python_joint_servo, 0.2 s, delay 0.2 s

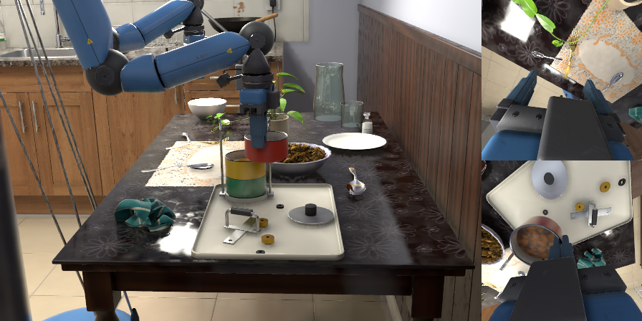R joints 17 10 97 0 -107 24, 481 -336 177, 1 0 -100, -65 -76 0, 5. L joints 16 18 96 0 -115 -16, 515 343 234, 0 0 -100, 0 -100 0, 94. Torso joints 788. Base. Camera 45 -1526 525, 30 91 -29, 95 -32 -3
right.servo_j([0.290, 0.182, 1.690, -0.003, -1.865, 0.417])
right.gripper.move(0.005)
left.servo_j([0.286, 0.319, 1.680, 0.000, -2.000, -0.286])
left.gripper.move(0.094)
torso.move(0.788)
base.move(0.000, 0.000, 0.000)

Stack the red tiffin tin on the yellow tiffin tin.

right.servo_j([0.295, 0.079, 1.830, 0.005, -1.906, 0.113])
right.gripper.move(0.000)
left.servo_j([0.285, 0.320, 1.678, 0.000, -1.999, -0.285])
